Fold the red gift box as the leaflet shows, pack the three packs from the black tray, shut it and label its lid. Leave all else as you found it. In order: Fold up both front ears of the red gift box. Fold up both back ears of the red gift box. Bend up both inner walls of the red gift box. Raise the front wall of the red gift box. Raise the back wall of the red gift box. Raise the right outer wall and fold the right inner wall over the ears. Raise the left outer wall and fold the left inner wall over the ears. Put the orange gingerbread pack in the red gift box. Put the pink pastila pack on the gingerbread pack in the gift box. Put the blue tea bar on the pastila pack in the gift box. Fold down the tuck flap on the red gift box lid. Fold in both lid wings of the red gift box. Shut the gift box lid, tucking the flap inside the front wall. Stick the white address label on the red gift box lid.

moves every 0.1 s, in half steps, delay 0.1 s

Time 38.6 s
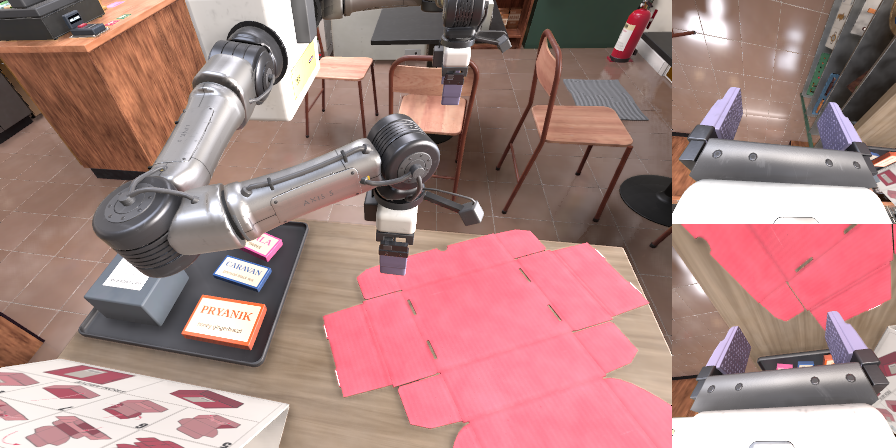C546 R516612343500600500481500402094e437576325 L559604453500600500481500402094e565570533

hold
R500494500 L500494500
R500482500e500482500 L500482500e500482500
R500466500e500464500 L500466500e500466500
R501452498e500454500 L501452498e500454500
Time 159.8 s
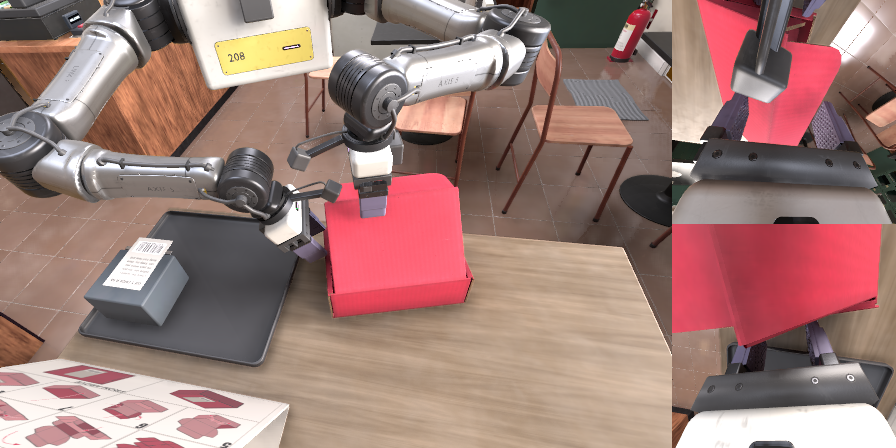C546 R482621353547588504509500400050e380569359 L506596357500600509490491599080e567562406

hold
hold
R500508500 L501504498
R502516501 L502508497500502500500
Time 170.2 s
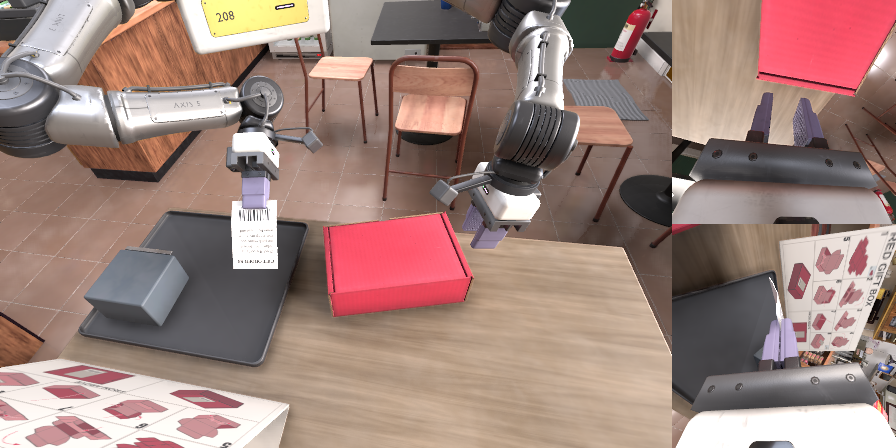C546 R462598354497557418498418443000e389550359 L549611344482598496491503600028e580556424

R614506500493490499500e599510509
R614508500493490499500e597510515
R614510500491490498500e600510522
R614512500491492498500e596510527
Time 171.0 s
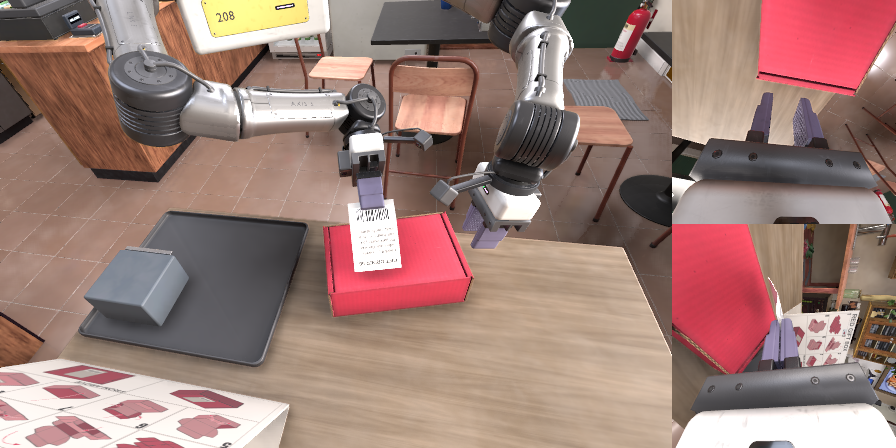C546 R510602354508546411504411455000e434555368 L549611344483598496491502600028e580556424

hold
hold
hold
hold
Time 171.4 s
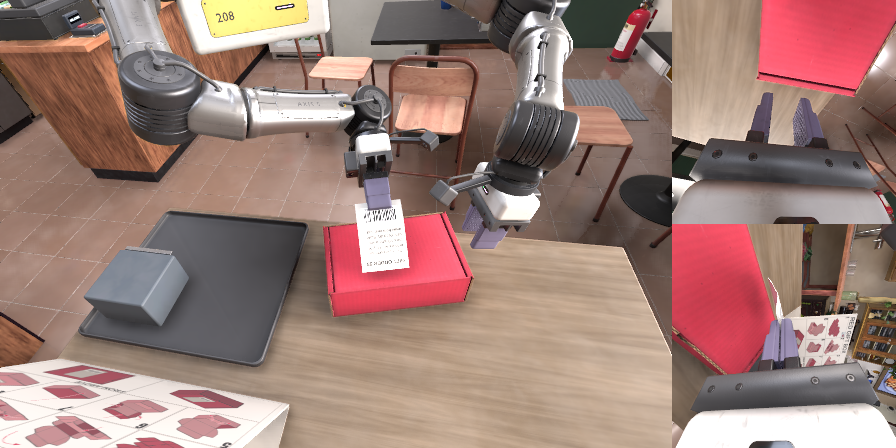C546 R510602354508545411504411455000e434555368 L549611344482598496491503600028e580556424

R500524500 L458504498499500494500
R499546502 L416506497501500488500e473500469
R497552513 L393508497501500486500e464500459
R496546522 L396510497501500486500e456504455
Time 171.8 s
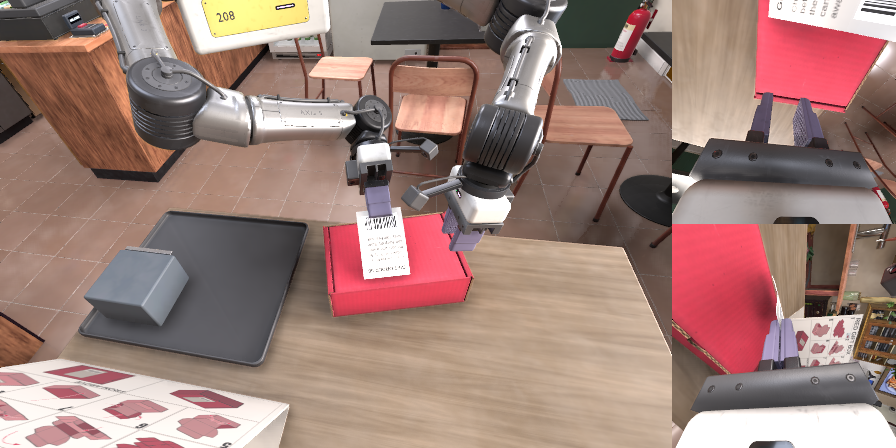C546 R510609355508545411504411455000e434559370 L535612343489599496491503600028e575556418

R500542523 L403514498501500486500e450510453
R498542519 L407520498501500486500e448512456
R499538512 L420534501501500488500
R499532504 L439544503501500493500
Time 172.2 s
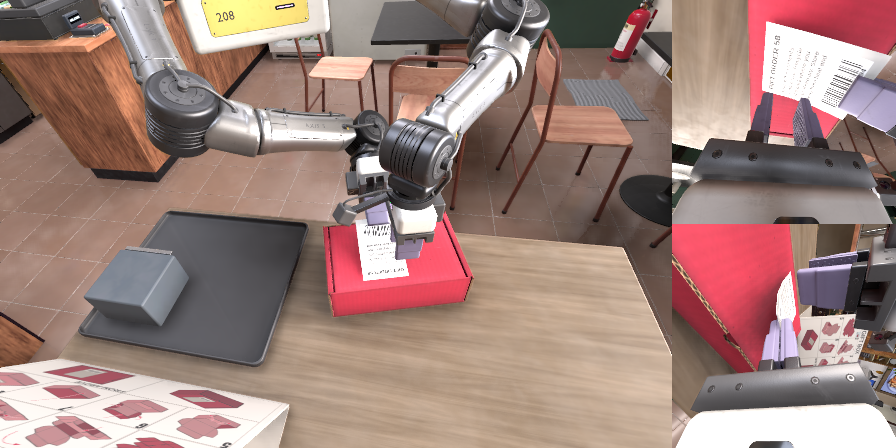C546 R510617358508545411504411455000e436564373 L517615343498600497491503600028e567558411

R500520503 L466540501
R502508501 L489528501
L500520500
L502520501
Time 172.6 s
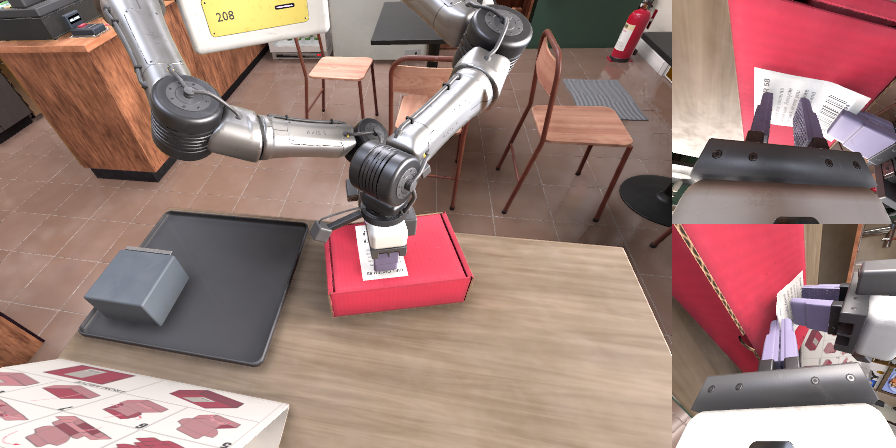C546 R510621359508545411504411455000e436566374 L511622343500600497491503600028e561562408

L500514500
L500512500
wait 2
R502490501498500499515
R502486501
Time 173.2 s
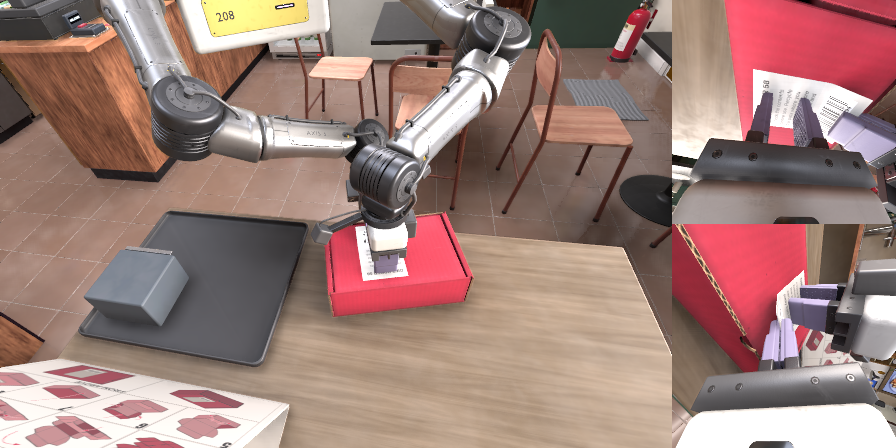C546 R510621359508546411504411454000e436567374 L511623343500600497491503600029e560563408

R502484501
R499488504
R495488529
R486482550502496501500 L499508502
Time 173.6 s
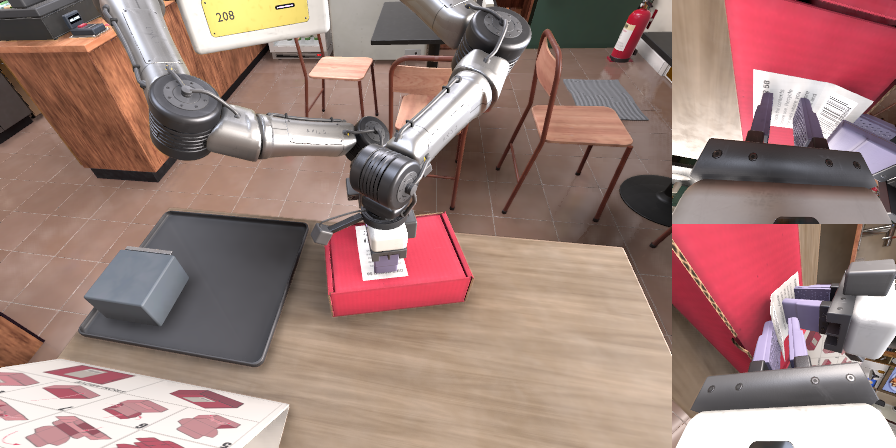C546 R510619359508545411503411455015e436566374 L511623343500600497491503600028e560563408

R473480547506488502500e481484482 L499492504
R462482536509480505500 L499476512
R454482530512476504500 L496474540500500500500
R452482526512474504500 L495486568
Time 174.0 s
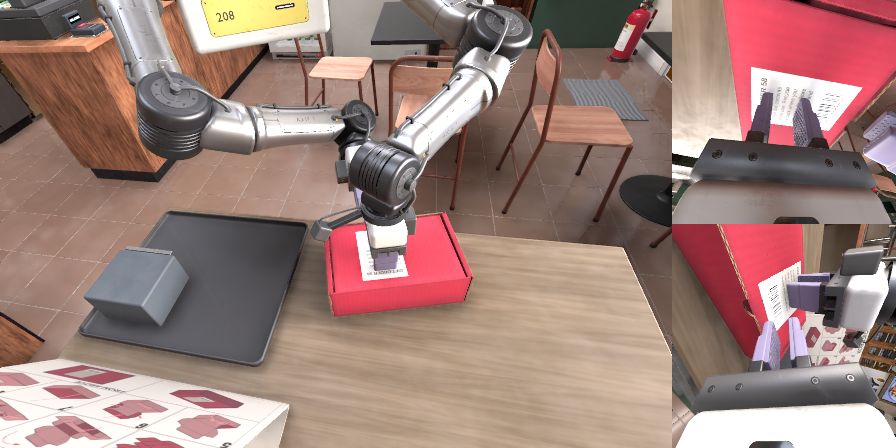C546 R505615368514549414508413452015e432563370 L511621344500600497491503600028e561562408

R449482526513474503500 L497506556
R449484526513474503500 L499516524
R449482523512474504500 L499518502
R454484523512476504500e449466478 L498516499
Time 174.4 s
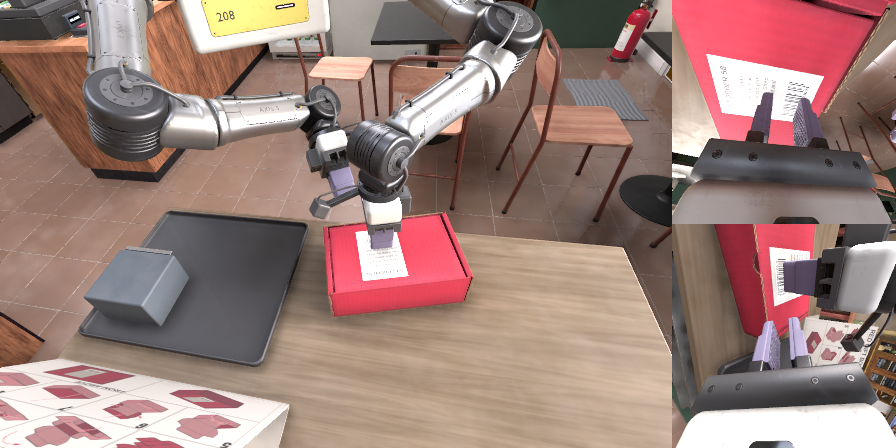C546 R493611374531558424522418447015e415556362 L510621354500600497491503600028e566564413

R470490515508486503500 L500518503
L500518503
R502500501
R502500501500500500500
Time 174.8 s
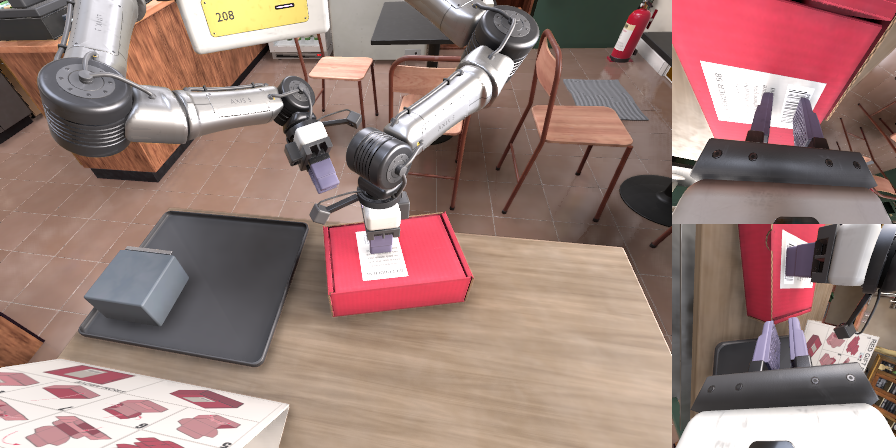C546 R488609377536561430528421445015e412553361 L510624354500600497491503600028e566564413

hold
hold
R490494500500500500540 L502484501500500500532
R478488498500500500540 L507460508e516474500
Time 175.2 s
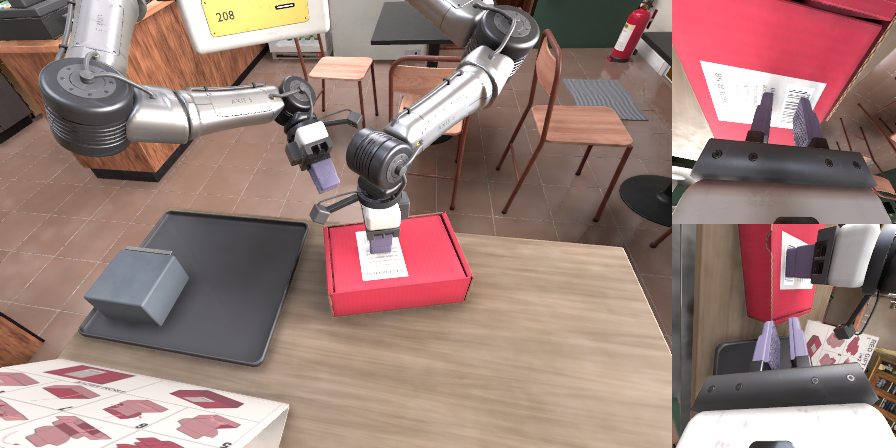C546 R487608377536561430528421445015e411553360 L510623354500600497491503600028e566564413

R474484497500500500540 L527452534
R477484497500500500540 L549462567
R480484500500500500540 L563470588
R480486500500500500532 L564472591
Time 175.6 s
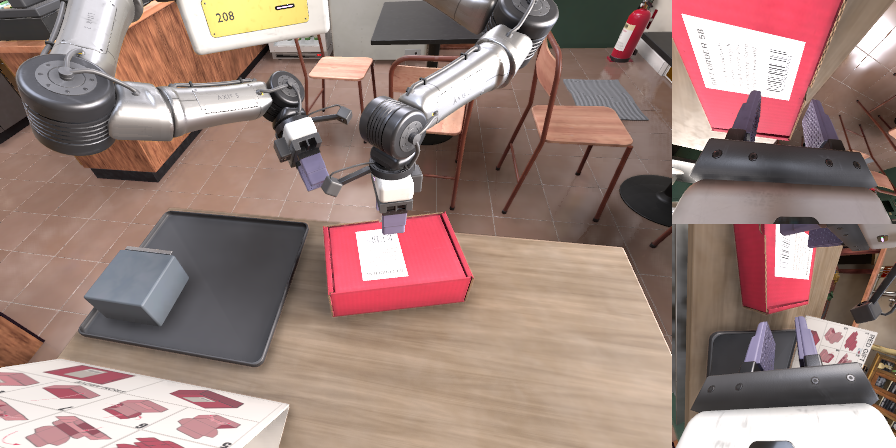C546 R483605376536561430528421445033e407551359 L517615363500600496491504600058e574560419

R485492496 L565472586
R494498498 L563474585
L563474588
L563472588
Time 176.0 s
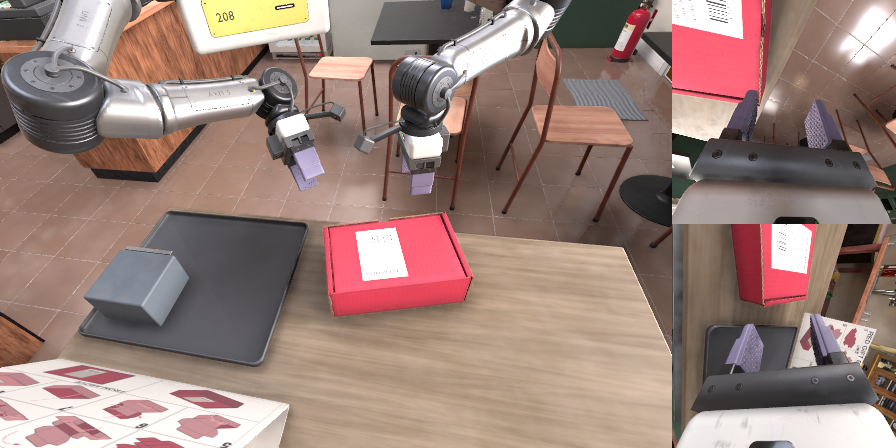C546 R480604376536561430528421445060e404550359 L530609382500600496491504600060e588555437

L565470586
L560474580
L536484551
hold
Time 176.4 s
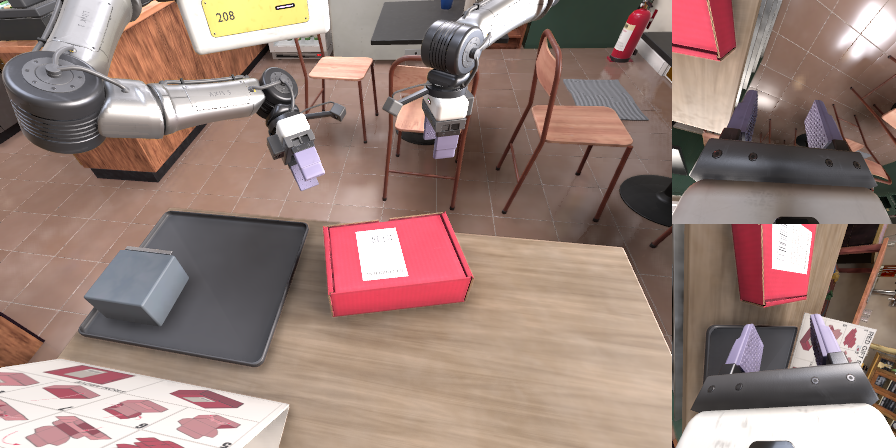C546 R481604376536561430528421445060e404550359 L543603399500600496491504600060e598547458

L498500499
hold
hold
hold
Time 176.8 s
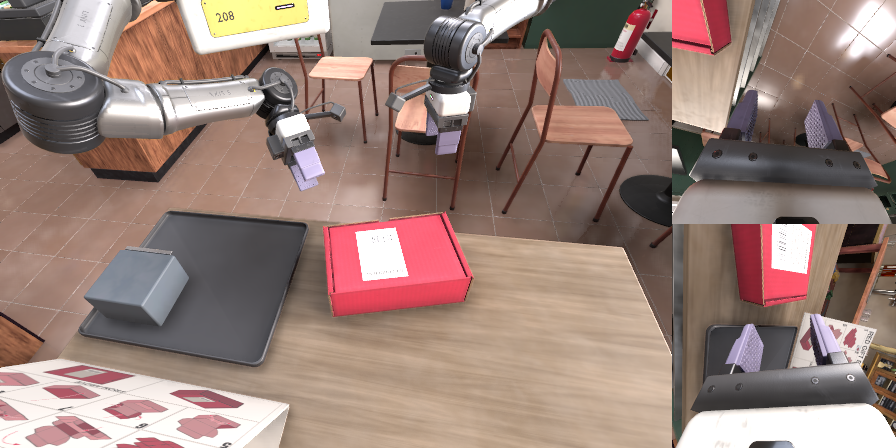C546 R480604376536561430528421445060e404550359 L544603400500600497491503600060e599546461

hold
hold
hold
hold
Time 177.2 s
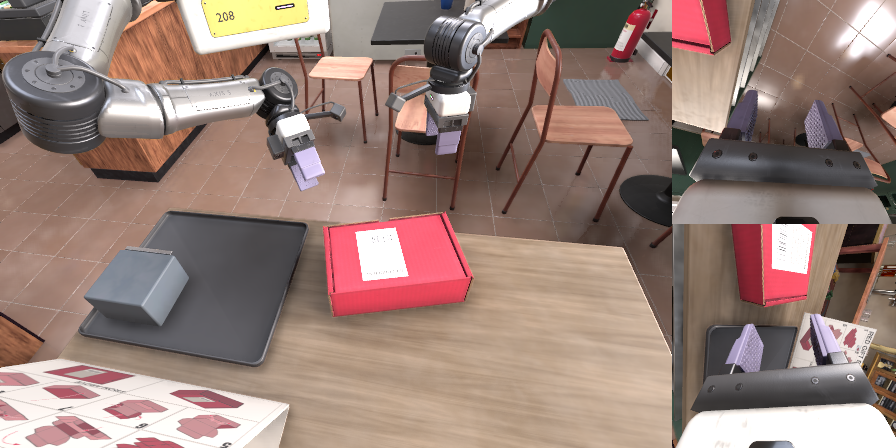C546 R480604376536561430528421445060e404550359 L544603400500600497491503600060e599546461

hold
hold
hold
hold
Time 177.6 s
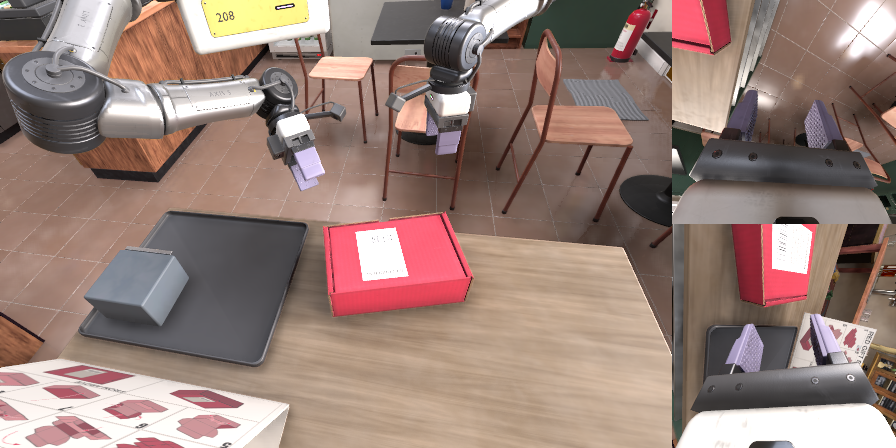C546 R480604376536561430528421445060e404550359 L544603400500600497491503600060e599546460

hold
hold
hold
hold
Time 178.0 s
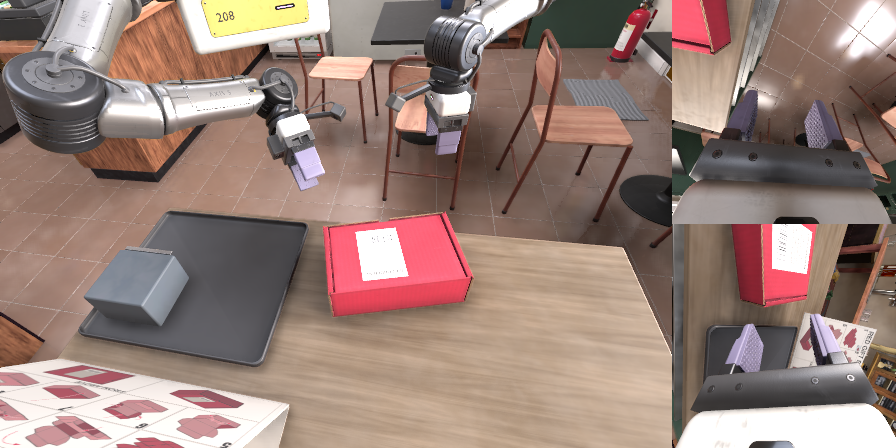C546 R480604376536561430528421445060e404550359 L544603400500600497491503600060e599546460

done
